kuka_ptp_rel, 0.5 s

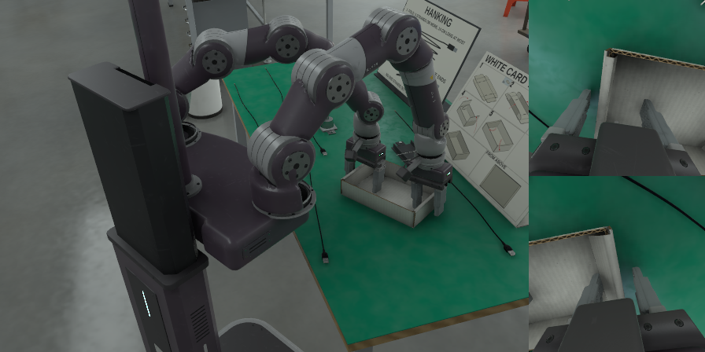R joints 15 38 23 97 -13 21 -5, 434 -305 26, 0 -9 -100, 4 -100 9, 48. L joints -40 51 20 71 -2 40 44, 427 -113 16, 0 3 -100, 3 -100 -3, 79. Torso joints 689. Base. Camera -518 -801 838, 54 62 -56, 72 -69 -7

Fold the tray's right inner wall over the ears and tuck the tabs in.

R: PTP_REL {A1 0.12, A2 0.24, A3 -0.39, A4 -0.33, A5 0.19, A6 0.89, A7 -0.08}
R: GRIP(14.4)
L: PTP_REL {A1 0.03, A2 -0.07, A3 0.04, A4 0.09, A5 0.02, A6 -0.08, A7 -0.04}
L: GRIP(80.3)
